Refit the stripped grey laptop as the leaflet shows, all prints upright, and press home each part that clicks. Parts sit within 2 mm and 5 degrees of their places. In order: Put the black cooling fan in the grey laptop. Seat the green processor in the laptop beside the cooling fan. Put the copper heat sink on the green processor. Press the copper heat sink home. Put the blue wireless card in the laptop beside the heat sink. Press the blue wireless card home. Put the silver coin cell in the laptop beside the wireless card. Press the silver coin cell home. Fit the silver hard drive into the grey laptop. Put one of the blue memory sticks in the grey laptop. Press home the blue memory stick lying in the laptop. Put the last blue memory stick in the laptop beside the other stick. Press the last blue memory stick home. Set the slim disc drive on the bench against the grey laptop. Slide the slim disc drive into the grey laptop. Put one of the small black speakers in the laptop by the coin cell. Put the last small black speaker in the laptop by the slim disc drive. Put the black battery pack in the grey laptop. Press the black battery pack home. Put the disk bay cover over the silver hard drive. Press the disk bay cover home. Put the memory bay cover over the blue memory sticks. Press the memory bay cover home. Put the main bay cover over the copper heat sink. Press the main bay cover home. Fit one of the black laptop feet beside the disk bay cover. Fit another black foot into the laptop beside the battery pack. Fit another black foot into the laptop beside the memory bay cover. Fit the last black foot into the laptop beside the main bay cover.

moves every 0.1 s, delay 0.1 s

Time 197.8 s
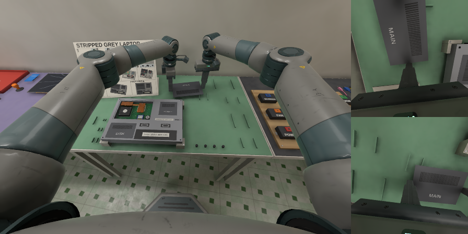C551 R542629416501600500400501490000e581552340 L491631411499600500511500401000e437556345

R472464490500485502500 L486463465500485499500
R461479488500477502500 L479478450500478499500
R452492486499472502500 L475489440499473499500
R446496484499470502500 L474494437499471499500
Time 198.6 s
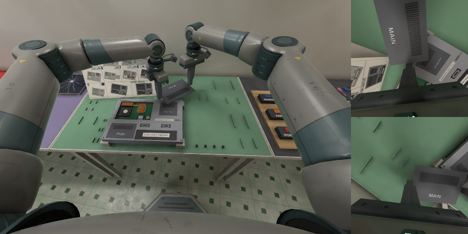C551 R518619409500600500419500441000e572546342 L476621379498600500559501420000e405547340

R436500475499469502500 L482497443499470499500
R435500473498469502500 L483496445499470499500
R434499470498469502500 L484496447499470500500
R434499468497469502500 L485496449499469500500
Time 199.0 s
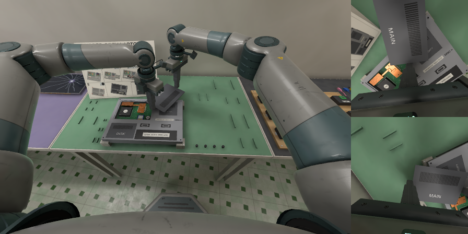C551 R498619403500600499444499417000e561546343 L469620360498600498583501445000e392546334

R433499466497469502500 L486496452500469500500e475499486
R434500465497470502500 L488497455500470499500e477497486
R438501466498471502500 L490498461500471499500
R445503468498474502500 L493500467500474500500
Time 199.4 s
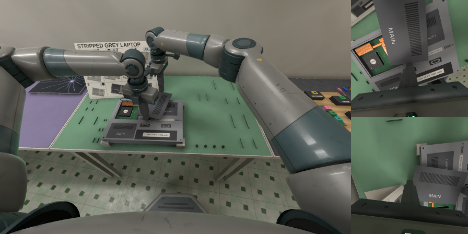C551 R477619393500600498476498403000e546547342 L464620343499600496597500476000e384546329

R460507474498481501500 L495504477500481500500
R475510481498489501500 L495507486501489500500
R488510487 L497509494
R495508492 L498507499
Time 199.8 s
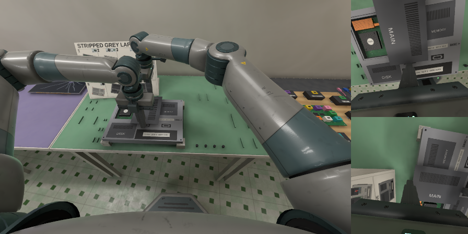C551 R464622387500600497497497400000e535548340 L462621335500600494600500497000e380546327

L500503501501499500500
hold
hold
hold
R500500499 L501500506
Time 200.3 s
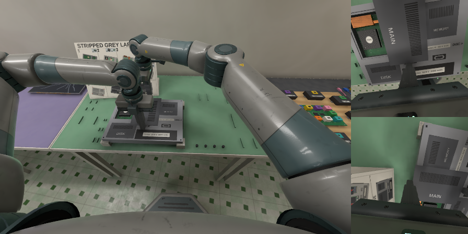C551 R463623386499600497497497400000e534549340 L462623334500600494600500498000e379548326

R501501503 L501500509
R501501506 L501500505
R501500507 L500499499
R501496505 L500496495
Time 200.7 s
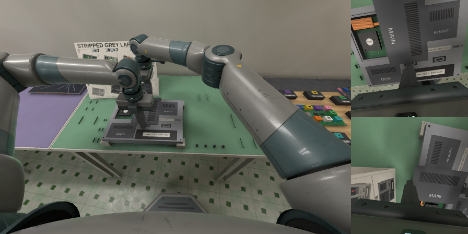C551 R463624388499600496497496400000e533550339 L462623336500600494600500498000e379548327

R502492503 L499493495
R504487499 L497488498501502500500
R509484497 L491485499500504500500
R524483494 L476484503500512500500
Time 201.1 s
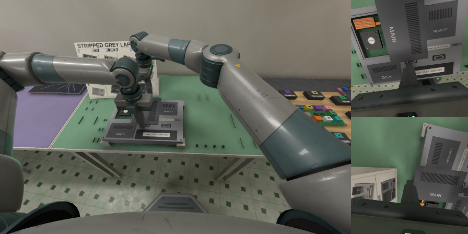C551 R464621389499600496497496400000e531549339 L461621335500600496600500497000e379547326

R540483489 L461484508501520500500
R555486479501500500500 L447487519501529500500
R562489468e580486507 L441490529501535500500e461497465
R559493455501500500500 L443493543501540500500e470498471
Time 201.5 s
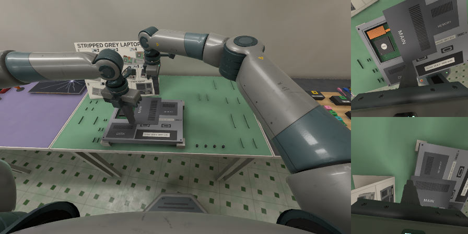C551 R477617385499600497497497400000e546545342 L448616339499600496596500473000e369545319

R552495443 L450495554502543500500
R536497432 L466496566502545499500
R518498425500500499500 L483498573502547499500
R495499424500500499500 L507499575502548499500
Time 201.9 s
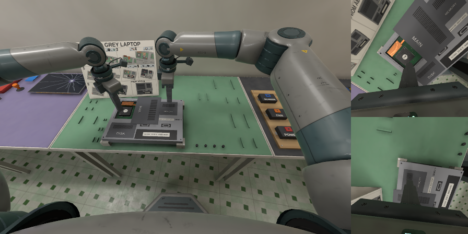C551 R492614367499600499497499400000e572540342 L432614358499600498572499431000e361544311

R474500426 L528499573502548500500e548500543
R455499436500501500500 L548499563502546500500e558499547
R442499447 L561499551502544500500e565499547
R439499463500500500500 L565500535502535499500e560501539
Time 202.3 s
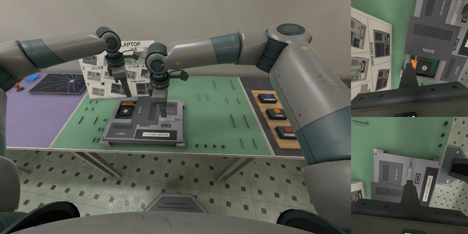C551 R483615343500600500497500400000e570538342 L440615381500600498525498403000e374545323

R441500476500500500500 L563500521502524499500
R453500487 L551500510502513500500
R467501493 L538500504
R482502497 L522501501
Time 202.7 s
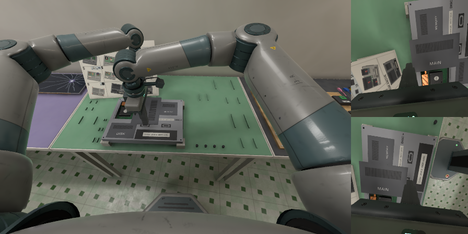C551 R465615335501600500497500400000e550538342 L459615388500600499498499400000e392545334

R492502499 L512502500
hold
R500500499
hold
